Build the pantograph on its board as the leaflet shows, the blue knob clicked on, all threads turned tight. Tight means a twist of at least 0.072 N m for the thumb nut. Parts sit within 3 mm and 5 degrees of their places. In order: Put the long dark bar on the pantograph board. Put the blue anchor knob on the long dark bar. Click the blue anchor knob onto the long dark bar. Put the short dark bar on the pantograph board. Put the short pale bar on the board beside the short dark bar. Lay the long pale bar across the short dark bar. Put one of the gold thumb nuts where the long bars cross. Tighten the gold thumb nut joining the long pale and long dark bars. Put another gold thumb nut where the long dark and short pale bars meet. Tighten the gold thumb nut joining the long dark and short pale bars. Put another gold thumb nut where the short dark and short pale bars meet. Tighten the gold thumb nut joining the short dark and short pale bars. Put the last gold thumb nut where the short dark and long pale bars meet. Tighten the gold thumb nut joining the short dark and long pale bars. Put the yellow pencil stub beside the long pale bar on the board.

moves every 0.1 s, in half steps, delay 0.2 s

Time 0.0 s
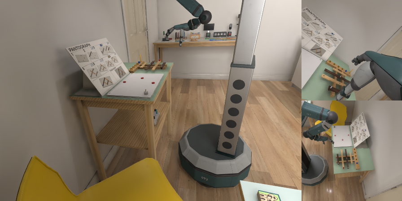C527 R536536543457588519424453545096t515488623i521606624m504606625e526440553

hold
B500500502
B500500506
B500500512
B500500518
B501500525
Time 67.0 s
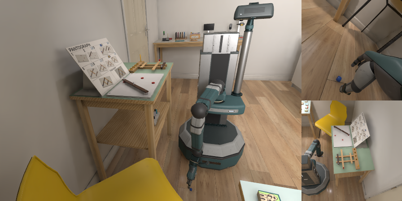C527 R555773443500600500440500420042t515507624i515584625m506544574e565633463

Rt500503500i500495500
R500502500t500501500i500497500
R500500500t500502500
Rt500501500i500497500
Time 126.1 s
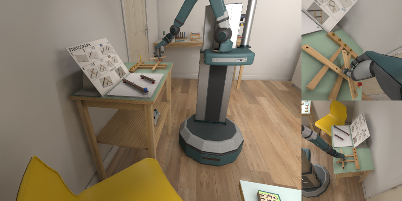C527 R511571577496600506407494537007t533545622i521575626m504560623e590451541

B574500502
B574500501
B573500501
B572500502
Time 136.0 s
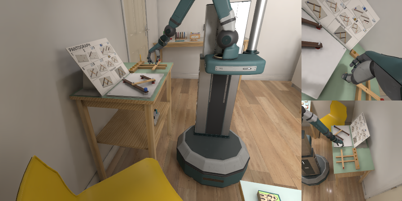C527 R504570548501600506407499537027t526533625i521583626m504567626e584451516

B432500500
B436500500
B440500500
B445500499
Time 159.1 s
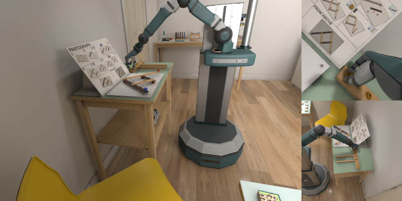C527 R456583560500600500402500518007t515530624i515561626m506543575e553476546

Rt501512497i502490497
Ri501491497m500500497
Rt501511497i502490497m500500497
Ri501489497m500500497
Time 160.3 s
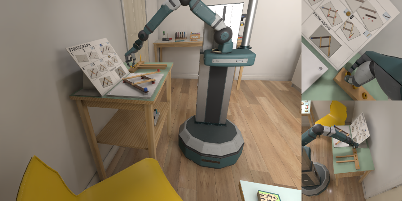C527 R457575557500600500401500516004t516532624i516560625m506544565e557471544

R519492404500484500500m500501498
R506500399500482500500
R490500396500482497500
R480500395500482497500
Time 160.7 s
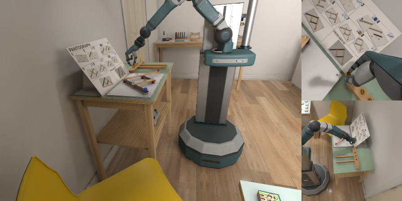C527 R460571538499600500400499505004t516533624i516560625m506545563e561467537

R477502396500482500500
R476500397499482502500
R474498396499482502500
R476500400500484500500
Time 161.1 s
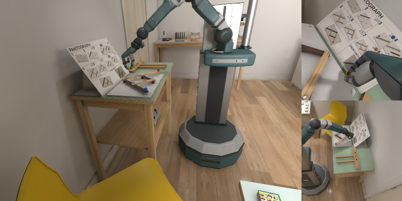C527 R455571514500600500401500490005t516533624i516560625m507545563e557470529

R477504408500486500500
R484514432499490502500
R490522455500494500500
R496516476500496500500
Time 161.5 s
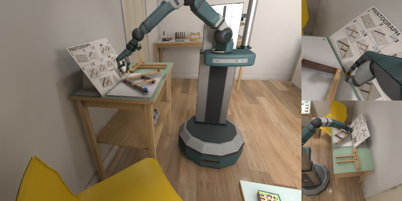C527 R451573499500600500402500481005t516533624i516560625m506545563e553475522

hold
R501500498499500502500
hold
hold
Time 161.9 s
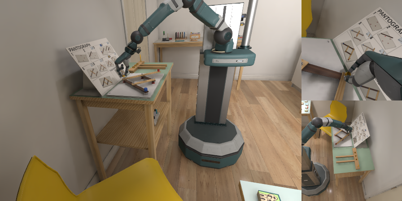C527 R451575496500600500402500479005t516533624i516560625m507545563e552477521

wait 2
R500502500
R502504501t500511496
R502504501
R500504500
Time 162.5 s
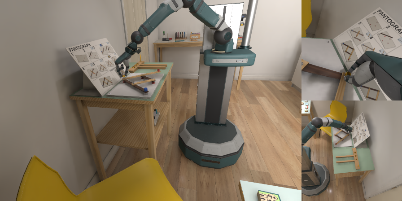C527 R451575496500600500402500479004t516533624i516560625m506545563e552477521

R500506500
R500506500
R500508500
R500510500
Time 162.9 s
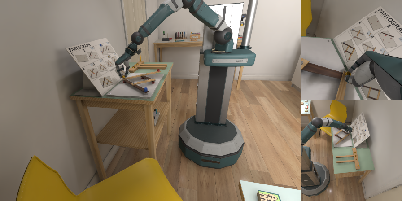C527 R451577496500600500402500479004t516533624i516560626m507545563e552477521

R500508500
hold
hold
hold
hold
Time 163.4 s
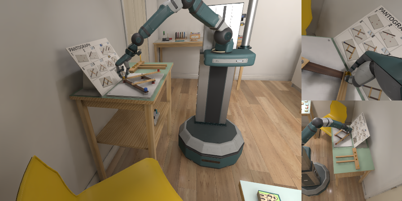C527 R451578496500600500402500479004t516533624i516560625m506545563e551478521

hold
Rt499510497i502489496
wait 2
Rt500505499i501494499
Rt501500500i500500501
R501502498t500498500i499502500
Rt500497500i500503500
R500500500i500502499
hold
Rt500501500i500502500m500500502
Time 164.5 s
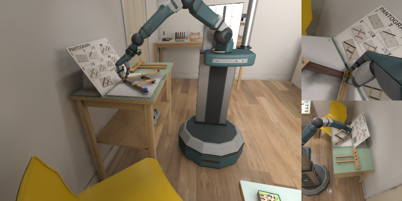C527 R451578496500600500402500479008t516530624i515562626m507545563e551478521

Rt500500501m500499507
R501500498499500504500m500500506
R503500500498500509500m500500504
R504498501498500512500m500498504
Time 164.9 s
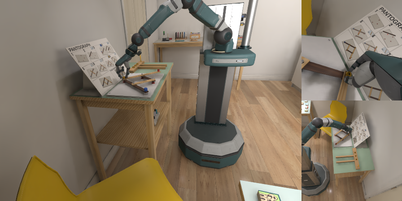C527 R451578496498600500402498479010t516530625i516565626m507544568e552478521

Rm500499505
Rt500499500m500500505
Rm500500502
Rm500501502
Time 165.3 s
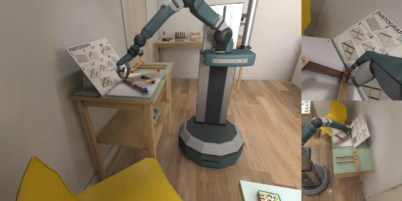C527 R451578496494600499402494479009t516529625i516565626m507543573e553476521

Rt500506500i500494500
hold
Ri500494500
Rt500502499
Rt500506498i501493498m500500498
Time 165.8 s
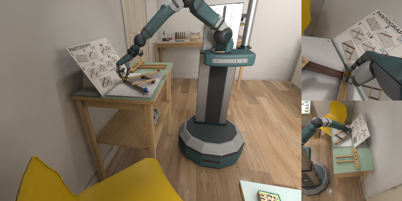C527 R451578496494600499402494479005t515532625i515561626m507544575e553476521

Rt501509497i502490497m500500497
hold
Rt501510497m500500497
Ri501490497m500500497
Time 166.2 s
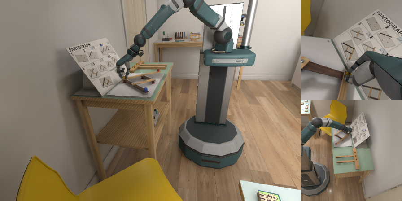C527 R451578496494600499402494479004t515533625i516560626m507544572e553476521

Rm500500497
hold
Rm500500497
hold
hold
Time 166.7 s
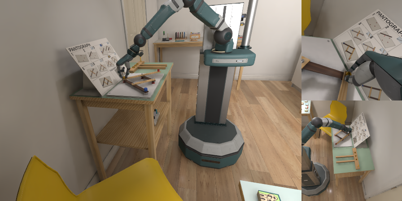C527 R451578496494600499402494479004t515533624i515560626m507544567e553476521

Rm500500497
hold
hold
Rm500501498
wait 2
Rt501504499i501497499m500499502
Rt500496500i500504500m500499503
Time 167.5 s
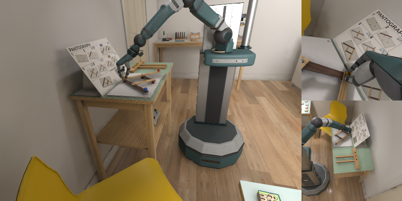C527 R451578496494600499402494479005t515533624i516561626m507545564e553476521

Rt498495500i501505500m500499504
Rt494497500i505503500m500500503
Rt490501500i510499500m500500503
Rt488505500i511495500
Rt492507500i508493500
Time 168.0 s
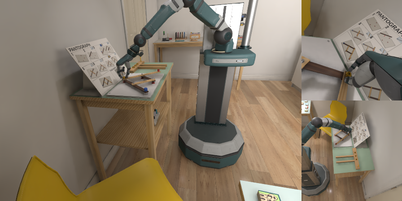C527 R451578496494600499402494479009t508530625i523563626m507544568e553476521

Rt498508499i502493499m500500501
Rt505509499i497491498m500500501
Rt508510499i495490498
Rt508505500i496493499m500500501
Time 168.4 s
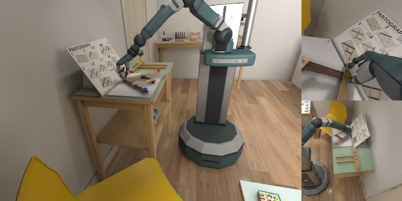C527 R451578496494600499402494479000t504537624i527556625m507544570e553476521

Ri496494498
Rt508505499i496494497
Rt508505498i495494497m500500501
Rt509506498i495494497
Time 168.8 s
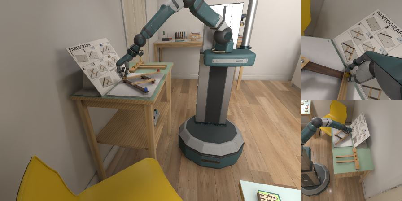C527 R451578496494600499402494479000t507536625i524556626m507544570e553476521

Rt509507497i495494497
Rt509508497i496493497
Rt509509497
R500500500
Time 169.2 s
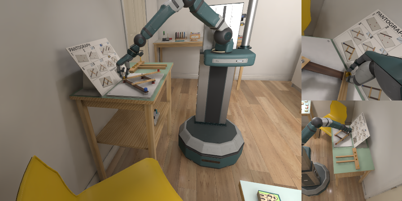C527 R451578496494600499402494479003t511533624i518559626m507544571e553476521

Rt504499500i499501500
Rt502496500i499504500
Rt501496500i499504500
Rt497497500i503503500
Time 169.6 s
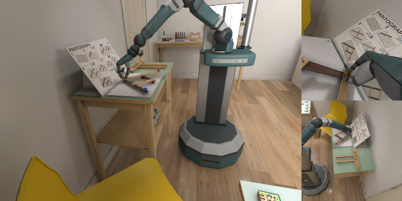C527 R451578496494600499402494479006t516531625i516561626m507544571e553476521

Rt491500500i508500500
Rt487504500i512496500
Rt488506500i511494500
Rt495508500i505493500
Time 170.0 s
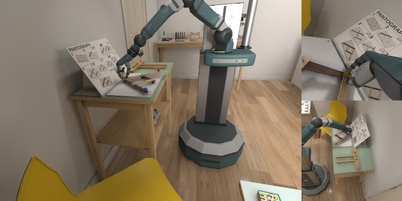C527 R451578496494600499402494479009t509530625i523563626m507544571e553476521

Rt502509499i498492498
Rt507510499i494490498
Rt508506499
Rt508505499
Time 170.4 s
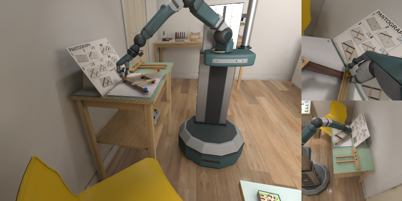C527 R451578496494600499402494479000t505538625i525556626m507544571e553476521

Rt508505499i497494498
Rt508505499i496494497
Rt509506498i495494497
Rt510506498i495494497
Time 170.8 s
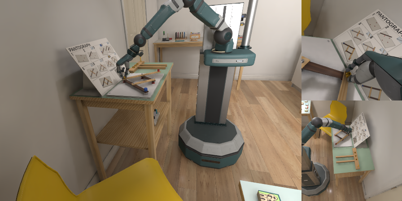C527 R451578496494600499402494479000t506536625i524557627m507544571e553476521

Rt510508497i495493497
Rt510509497
hold
Rt504500500i499500500
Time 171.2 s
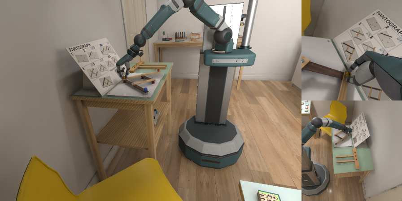C527 R451578496494600499402494479004t512533625i517560626m507544571e553476521

Rt502498500i499503500
Rt502496500i499504500
Rt499497500i501503500
Rt494498500i506501500
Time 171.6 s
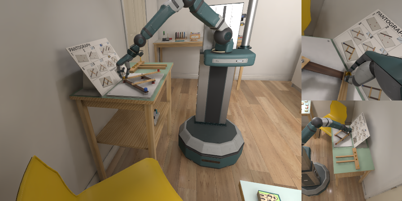C527 R451578496494600499402494479008t516530625i515563626m507544571e553476521

Rt488502500i511498500
Rt487506500i512495500
Rt491507499i507494499
Rt499508499i501492498
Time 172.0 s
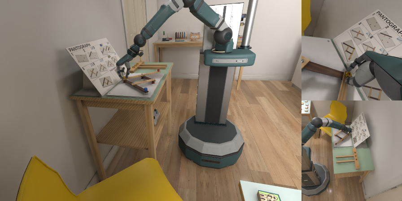C527 R451578496494600499402494479007t506531625i525562627m507544571e553476521

Rt506510499i496490498
Rt508510499i495490498
Rt508506500i496494499
Rt508505499i496494498
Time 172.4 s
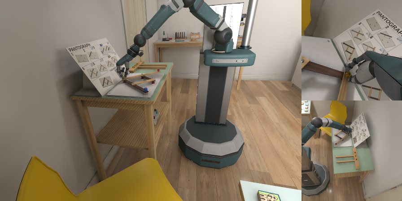C527 R451578496494600499402494479000t505538624i526556626m507544571e553476521

Rt508505499i496494497
Rt509505498i496494497
Rt509506498i495494497
Rt510507497i495493497
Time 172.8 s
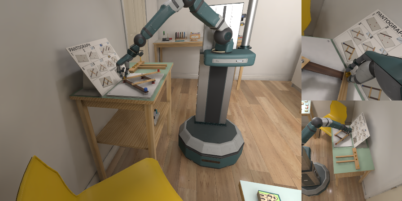C527 R451578496494600499402494479000t507536625i523557626m507544571e553476521

Rt510508497i495492497
Rt509509497
hold
Rt503499500i499502500
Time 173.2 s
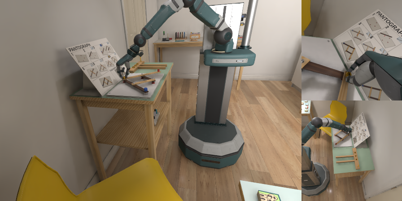C527 R451578496494600499402494479004t513533624i516560626m507544571e553476521

Rt502496500i499505500
hold
R500500500t496497500i504503500
Rt490501500i509499500
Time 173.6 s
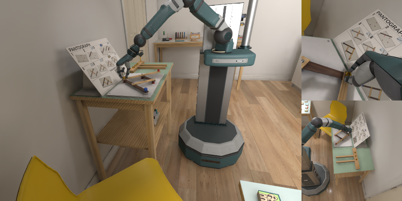C527 R451578496494600499402494479009t516530625i515563626m507544571e553476521

Rt487505500i513495500
Rt490507500i510493500
Rt496508499i504493499
Rt503509499i497491498
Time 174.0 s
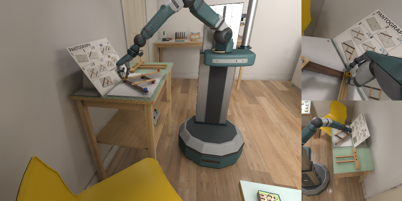C527 R451578496494600499402494479005t504532625i527560626m507544571e553476521

Rt507510499i494490498
Rt508506500i495493499
hold
Rt508505499i497494497
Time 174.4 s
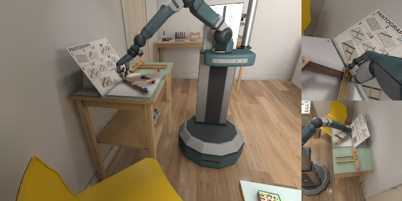C527 R451578496494600499402494479000t505537625i525556627m507544571e553476521

Rt509505498i496494497
Rt510506498i496494497
Rt510507498i495494497
Rt510508498i496493497
